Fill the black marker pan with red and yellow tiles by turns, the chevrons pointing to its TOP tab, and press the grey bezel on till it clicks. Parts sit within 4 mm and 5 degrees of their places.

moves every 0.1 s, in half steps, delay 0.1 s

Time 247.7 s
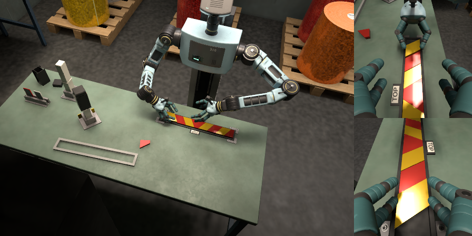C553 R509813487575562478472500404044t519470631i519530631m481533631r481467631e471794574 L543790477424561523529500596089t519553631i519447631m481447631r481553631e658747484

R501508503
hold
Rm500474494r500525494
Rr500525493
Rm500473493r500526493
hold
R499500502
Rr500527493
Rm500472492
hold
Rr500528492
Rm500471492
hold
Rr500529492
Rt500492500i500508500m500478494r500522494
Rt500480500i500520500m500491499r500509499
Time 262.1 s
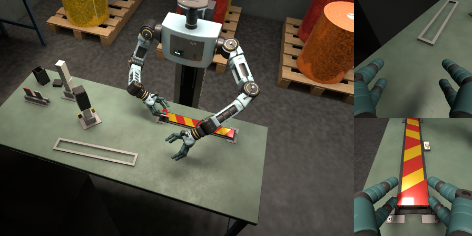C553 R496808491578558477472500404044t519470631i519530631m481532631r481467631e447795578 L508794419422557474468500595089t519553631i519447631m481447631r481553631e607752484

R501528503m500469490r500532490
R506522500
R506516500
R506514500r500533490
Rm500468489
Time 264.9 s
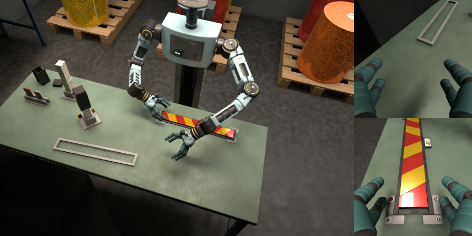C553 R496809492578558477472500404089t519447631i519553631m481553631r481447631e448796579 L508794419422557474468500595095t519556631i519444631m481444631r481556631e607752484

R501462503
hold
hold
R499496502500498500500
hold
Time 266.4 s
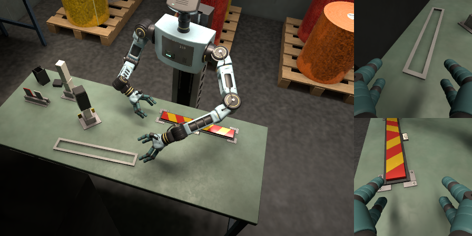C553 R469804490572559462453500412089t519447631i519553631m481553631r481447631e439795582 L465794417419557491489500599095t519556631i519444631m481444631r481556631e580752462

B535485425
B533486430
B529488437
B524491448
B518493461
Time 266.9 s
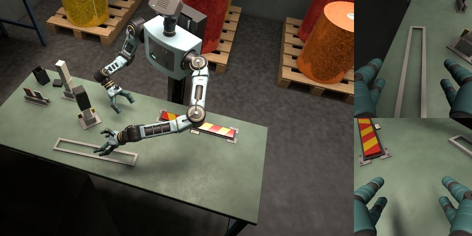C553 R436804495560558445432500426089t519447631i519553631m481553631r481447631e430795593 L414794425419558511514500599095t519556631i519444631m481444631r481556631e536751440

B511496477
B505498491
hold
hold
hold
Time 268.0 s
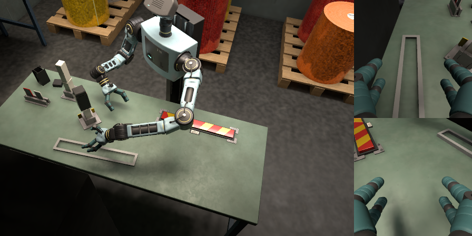C553 R429803498557558442428500430089t519447631i519553631m481553631r481447631e428795596 L403794429420557516519500598095t519556631i519444631m481444631r481556631e521752436

L502546494
L502558492
L503568490
L504572493
L504568495500500500500
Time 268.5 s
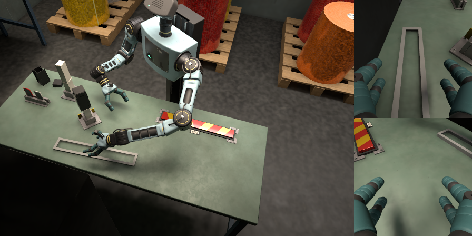C553 R429803498557559442428500430089t519447631i519553631m481553631r481447631e428795596 L403805428420557516520500598095t519556631i519444631m481444631r481556631e520756438

L503560497
L503546499
L502534501
L501520503
hold
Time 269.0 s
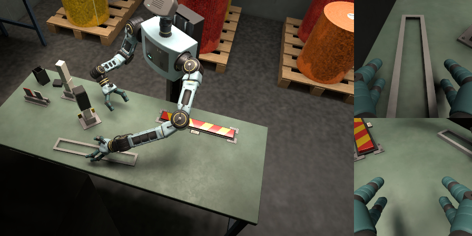C553 R429803498557559442428500430089t519447631i519553631m481553631r481447631e428795596 L403816427420557516520500598095t519556631i519444631m481444631r481556631e517763442

L501502503
hold
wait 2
Lt500488500i500511500m500511500r500488500
hold
Lt500488500i500511500m500511500r500488500
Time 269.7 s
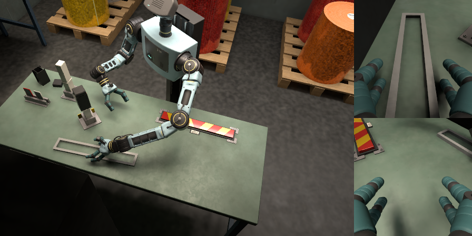C553 R429803498557558442428500430089t519447631i519553631m481553631r481447631e428795596 L403816427420557516520500598086t519551631i519448631m481448632r481551631e517763442

Lt500489500i500511500m500510500r500489500
Lt500495500i500509500m500509500r500495500
Lt500495500i500504500m500499500r500501500
Li500504500r500501500
Lt500494500i500507500m500508500r500491500
Lt500487498i500519497m500521498r500478498
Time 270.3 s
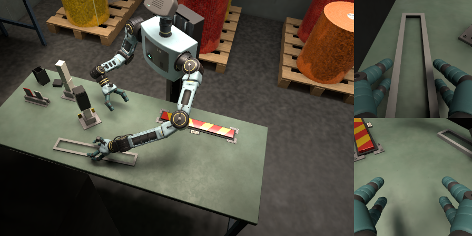C553 R429804498557558442428500430089t519447631i519553631m481553631r481447631e428795596 L403816427420557516520500598061t519538631i519461631m481455632r481545631e517763442

Lt500480496i500530493m500534494r500466494
Lt500504500i500496500m500507499r500494500
Lm500507500r500494500
Lm500509499r500492500
Lm500511500r500491500
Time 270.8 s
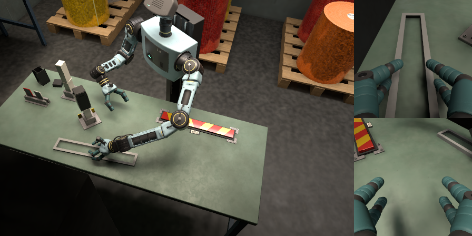C553 R429804498557558442428500430089t519447631i519553631m481553631r481447631e428795596 L403816427420557516520500598043t519532630i519472630m481456631r481543631e517763442

R500494506 L501488503m500512499r500490499
R499482518 L501470503i500499500m500513499r500488499
R498466533 L511450499m500514499r500487499
R498450547 L526434496m500515499r500486499
R496436561498500499500 L553438491m500516499r500485499
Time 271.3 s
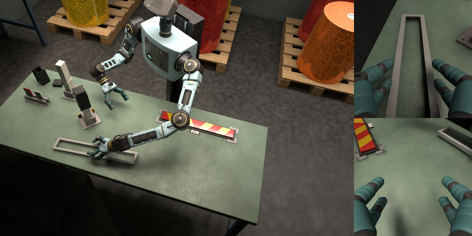C553 R428801500556559442428500430089t519447631i519553631m481553631r481447631e427795598 L403813427420557516520500598058t519537631i519463631m481457631r481543631e518761441

R497428572e495488538 L578458486m500517499r500484499
R496426574e495488536 L593478483m500518499r500482499
R497430570499498497500 L598490482m500519498r500481498
R496440560 L589496484m500520498r500480498
R497454545 L573498487r500479498
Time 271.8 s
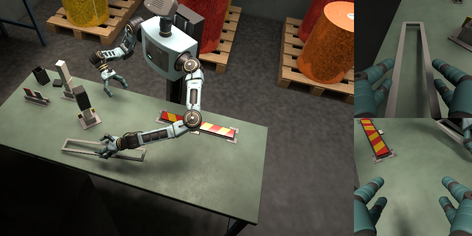C553 R427788513556558441428499431089t519447631i519553631m481553631r481447631e426792606 L418805424420558516519500598058t519537631i519463631m481458631r481543631e533756437

R499468531 L551500491m500521498r500478498
R499482518 L528498496m500522497r500477497
L513498500m500523497r500476497
Lm500524497r500475497
Lm500525496r500474496
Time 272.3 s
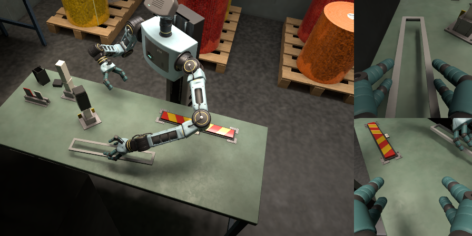C553 R427781519557557441428500430089t519447631i519553631m481553631r481447631e425791609 L427805422420557516520500598058t519537631i519463631m481458631r481543631e542755437

Lm500526496r500473496
Lm500527496r500472496
Lm500528496r500471496 B497501500
Lm500529495r500470495 B493501500
Lm500530495r500469495 B492501500
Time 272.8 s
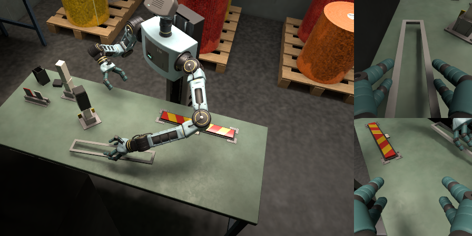C553 R427781519557557441428500430089t519447631i519553631m481553631r481447631e426791609 L428805422420557516520500598058t519537631i519463631m481458631r481542631e543755437

R505498504 Lm500531495
Lm500532494r500468494 B499501501
Lm500533494r500467494 B499501501
Lr500466493 B498502502
Lm500534493r500465493 B497502503
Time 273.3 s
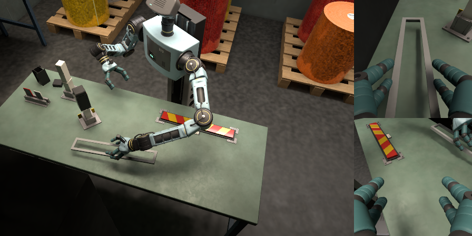C553 R429781520557557441429500430089t519447631i519553631m481553631r481447631e427791610 L430805423420558516520500598058t519537631i519463631m481458631r481542631e545755439

L505496504m500535493r500464493 B497503504
Lm500536492r500463492 B496503504
Lm500537492 B495504504
Lm500538491r500462491 B494504505
Lm500539491r500461491 B494505506
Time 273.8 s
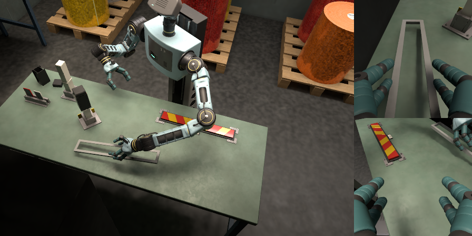C553 R432781520558557442429500429089t519447631i519553631m481553631r481447631e429791609 L434805422420557515518500598058t519537631i519463631m481458631r481542631e549755439

Lr500460490 B493505506
Lm500540490 B493506507
Lm500541490r500459489 B492506507
Lm500542489r500458489 B492506508
Lm500543489r500457488 B492506508
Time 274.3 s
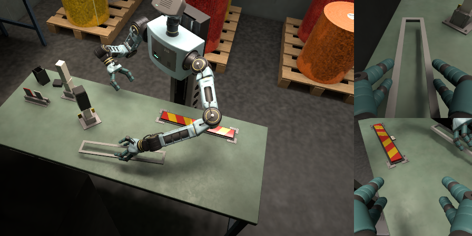C553 R437781518559557444431500427089t519447631i519553631m481553631r481447631e433791607 L442805421419557513516500599058t519537631i519463631m481458631r481542631e556755441

Lm500543488 B492506508
Lm500544488r500456488 B491507508
B491507508
Lm500545488r500455488 B491507508
B491506508
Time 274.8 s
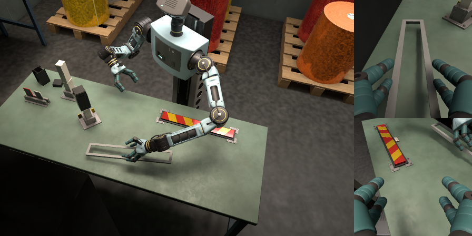C553 R444781517561557445433500425089t519447631i519553631m481553631r481447631e437791606 L451805420419557511513500599058t519537631i519463631m481458631r481542631e565755443

B491506509
B491507509
B491507508
B491506508
B492506508
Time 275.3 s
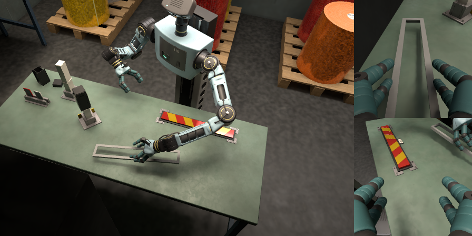C553 R451781516563557447436500423089t519447631i519553631m481553631r481447631e441791605 L461805419419557508510500599058t519537631i519463631m481458631r481542631e574755446

B492506507
B493506506
B493505506
B494505506
B494504506
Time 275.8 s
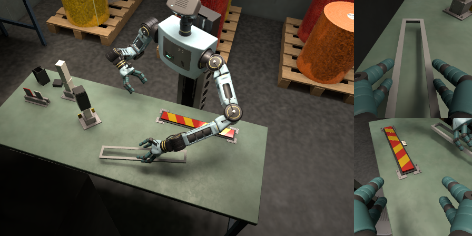C553 R457781515564557449438500422089t519447631i519553631m481553631r481447631e445791603 L470805419418557506508500600058t519537631i519463631m481458631r481542631e582755448

B495504505
B495503504
B496503503
B497502503
B498502503
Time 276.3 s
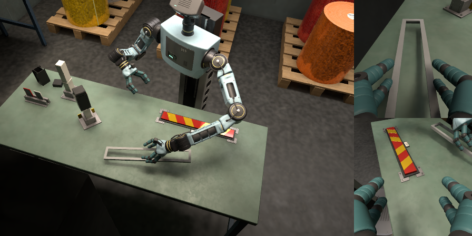C553 R461781515565557450439500421089t519447631i519553631m481553631r481447631e448791603 L476805419418557505506500600058t519537631i519463631m481458631r481542631e587755450

hold
hold
B499500500
B499501501
B498502502
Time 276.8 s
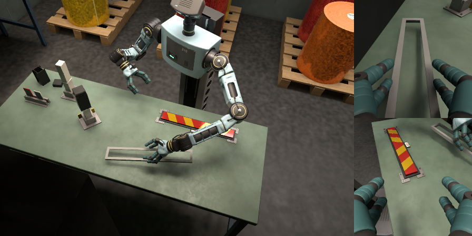C553 R462781514565557450439500421089t519447631i519553631m481553631r481447631e448791603 L477805418418557504505500600058t519537631i519463631m481458631r481542631e588755450

B497502503
B496503503
B496503504
B495504505
B494504506
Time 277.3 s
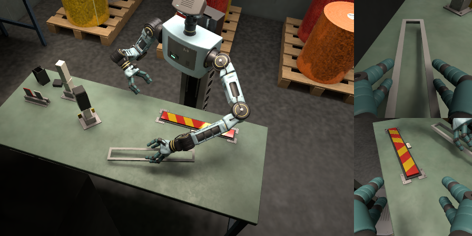C553 R464781514566557451440500420089t519447631i519553631m481553631r481447631e449791602 L481805418418557504504500600058t519537631i519463631m481458631r481542631e591755451

B493505506
B493506507
B492506507
B492506508
B491506508
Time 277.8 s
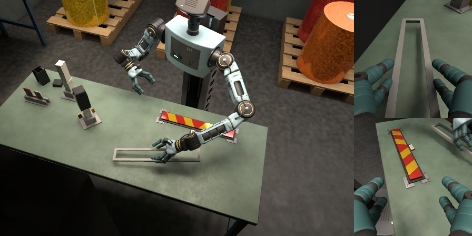C553 R470781514567557452442500419089t519447631i519553631m481553631r481447631e453791601 L488805418418557502502500600058t519537631i519463631m481458631r481542631e598755454

B491507508
B491507508
B491507508
B491506508
B492506508
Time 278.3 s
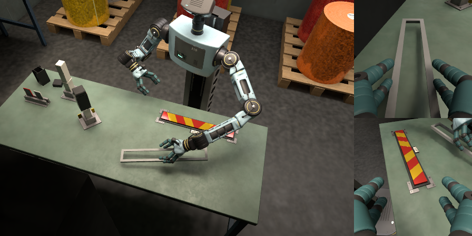C553 R477781513568557454444500417089t519447631i519553631m481553631r481447631e457791600 L498805418418557499499500600058t519537631i519463631m481458631r481542631e607755457

B492506508
B492506508
B492506507
B493505506
B494505505
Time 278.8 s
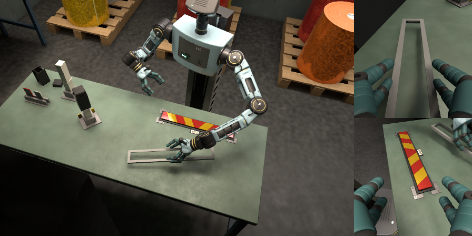C553 R483781513569557456447500415089t519447631i519553631m481553631r481447631e461791600 L507805419418557497496500600058t519537631i519463631m481458631r481542631e615755461

B495504505
B496503505
B496502504
B497502502
B498502501
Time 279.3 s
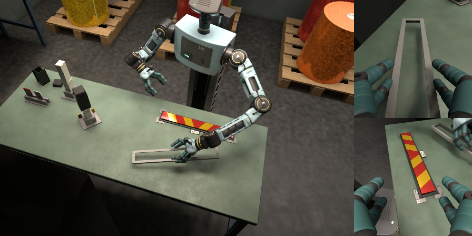C553 R488781513570557458448500414089t519447631i519553631m481553631r481447631e464791599 L513805419418557496494500600058t519537631i519463631m481458631r481542631e620755463

hold
B496503504
B490508510
B486511514
B489508510
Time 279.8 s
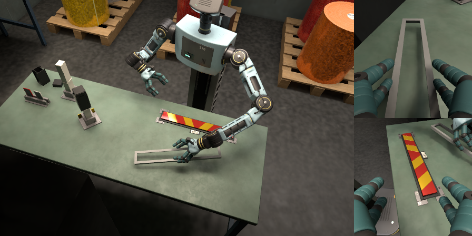C553 R490782513571557459450500414089t519447631i519553631m481553631r481447631e466791599 L517805419419558494493500600058t519537631i519463631m481458631r481542631e624755465

hold
hold
hold
hold
hold
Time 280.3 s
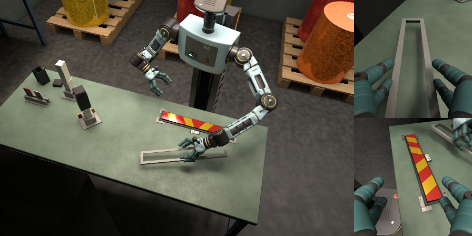C553 R494781513572557460451500413089t519447631i519553631m481553631r481447631e469791599 L523805420419558493491500600058t519537631i519463631m481458631r481542631e629755467

hold
hold
hold
hold
hold
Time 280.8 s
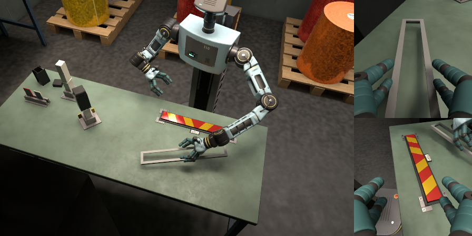C553 R495781513571557460451500413089t519447631i519553631m481553631r481447631e469791599 L523805420418557493491500600058t519537631i519463631m481458631r481542631e629755467

hold
L506494521500504500500
L514492542500508500500
L523488568500514500500
L529484589500518500500
